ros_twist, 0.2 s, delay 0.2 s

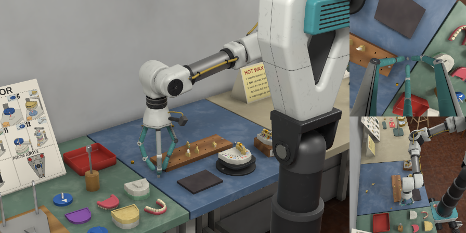R 469 84 32, 0 0 -100, 0 100 0, 22, tips 0 -17 200, 15 9 200, -15 9 200. Base. Camera -753 878 869, 74 -52 -42, -58 -82 -1

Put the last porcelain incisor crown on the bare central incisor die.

twist: {linear: {x: 0.024, y: -0.068, z: 0.016}, angular: {x: 0.00, y: 0.00, z: 0.00}}
gripper: {position: 0.022}
thumb: {thumb_x: 0.000, thumb_y: 0.000, thumb_z: 0.000}
index: {index_x: 0.000, index_y: 0.000, index_z: 0.000}
middle: {middle_x: 0.000, middle_y: 0.000, middle_z: 0.000}
cmd_vel: {linear: {x: 0.000, y: 0.000}, angular: {z: 0.00}}
